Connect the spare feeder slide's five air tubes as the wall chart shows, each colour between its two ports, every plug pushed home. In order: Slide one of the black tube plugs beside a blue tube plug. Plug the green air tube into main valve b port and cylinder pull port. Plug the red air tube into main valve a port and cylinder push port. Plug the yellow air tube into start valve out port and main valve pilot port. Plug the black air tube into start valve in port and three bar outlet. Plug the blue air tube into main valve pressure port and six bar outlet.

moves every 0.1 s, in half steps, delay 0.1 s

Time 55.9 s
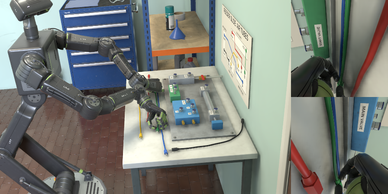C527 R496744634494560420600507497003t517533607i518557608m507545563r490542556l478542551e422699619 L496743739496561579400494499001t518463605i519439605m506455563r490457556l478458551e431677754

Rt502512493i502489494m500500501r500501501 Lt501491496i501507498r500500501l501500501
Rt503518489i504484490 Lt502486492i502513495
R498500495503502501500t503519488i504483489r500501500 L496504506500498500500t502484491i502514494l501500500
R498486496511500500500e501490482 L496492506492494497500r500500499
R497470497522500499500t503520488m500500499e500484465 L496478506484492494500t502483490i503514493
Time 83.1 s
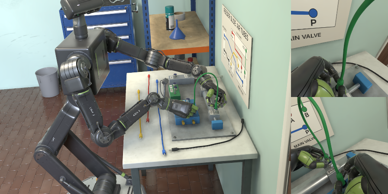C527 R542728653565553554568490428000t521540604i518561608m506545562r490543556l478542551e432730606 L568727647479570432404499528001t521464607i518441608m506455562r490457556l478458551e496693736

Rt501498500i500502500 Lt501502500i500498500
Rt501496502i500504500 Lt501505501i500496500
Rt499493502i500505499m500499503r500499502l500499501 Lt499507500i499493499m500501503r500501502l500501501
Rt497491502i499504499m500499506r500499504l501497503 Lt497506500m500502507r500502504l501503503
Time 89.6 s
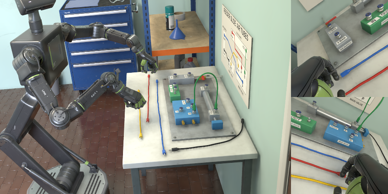C527 R471731666503599517599500485012t518528606i518566608m506544574r490540566l478539559e388708617 L488732779491599488401491507011t517472607i517435608m506456574r490460566l479461559e406674833

R536524478481484512500 L479512562515496500500
R525516482486488508500 L486508543511496500500
R512508493493494503500 L492504521506498499500
R503502497
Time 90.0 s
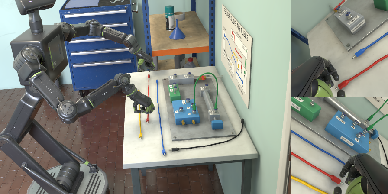C527 R480737661491600501600509497012t518528606i518566608m506544574r490540566l478539559e396703620 L484736794491600499400491503011t517472607i517435608m506456574r490460566l479461559e400672837

L497496499
hold
R499500498 L499500498
R505512498500498500500 L507512495
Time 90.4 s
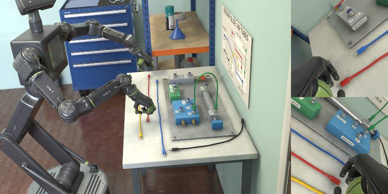C527 R480738660491600500600509497012t518528606i518566608m506544574r490540566l478539559e396703620 L484736795491600500400491502011t517472607i517435608m506456574r490460566l479461559e400671837

R513524499 L515524494
R513528499499498498500 L517526495
R508524499e502500504 L513524494502502499500
R504518498 L505518498
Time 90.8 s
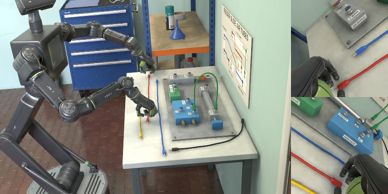C527 R483742660491600500600509498012t518528606i518566608m506544574r490540566l478539559e397704622 L487741794491600500400491502011t517472607i517435608m506456574r490460566l479461559e402674835

R501514497 L501514497
R497516499 L497514499
R497514499 L497512499
L499506498
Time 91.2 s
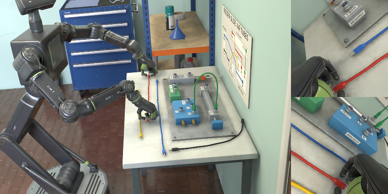C527 R484746660492600500600508499012t518528606i518566608m506544574r490540566l478539559e397704622 L488745794491600501400491503011t517472607i517435608m506456574r490460566l479461559e403676834

L499500498
hold
Li500499501
Rt500505500i500496501 Lt500495500i500504501
hold
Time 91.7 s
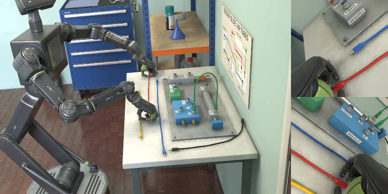C527 R484747660492600500600508499011t518529606i518565607m506544574r490540566l478539559e396704622 L488746794492600500400492503010t517471607i518435607m506456574r490460566l479461559e403676833

Ri501495500 Li500505500
Rt500502500i501495500 Lt500498500i500505500
Ri501495500 Li500505500
Rt500497500i499500500 Lt500502499i500501499
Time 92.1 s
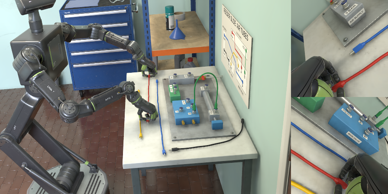C527 R484747660492600500600508499004t518533607i518560608m506544574r490540566l478539559e397704622 L488746794492600500400492503003t517467607i518440608m507456574r490460566l479461559e403676833

Rt500500499i500499499m500500499r500500499 Lt501499498i501502498m500500499r500500498l500500499
Rt500504497i500497498m500500497r500500497l501500498 Lt501496497i501504497m500500497r500500497l500500497
Ri501495498 Lr500500497
Rm500500497r500500497l501501497 Lt500495498i500505499m500500497r500500497l501500497
